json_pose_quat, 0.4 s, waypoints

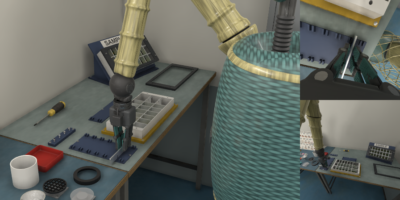R 515 -201 37, -1 0 -100, -98 22 1, 13. Base. Camera 185 1009 790, 17 -89 -42, -98 -20 2
{"arm": {"position": [0.515, -0.201, 0.037], "rotation": [0.002, 0.626, -0.780, -0.005], "gripper": 0.013}, "base": [0.000, 0.000, 0.000]}

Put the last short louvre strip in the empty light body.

{"arm": {"position": [0.514, -0.201, 0.037], "gripper": 0.000}}
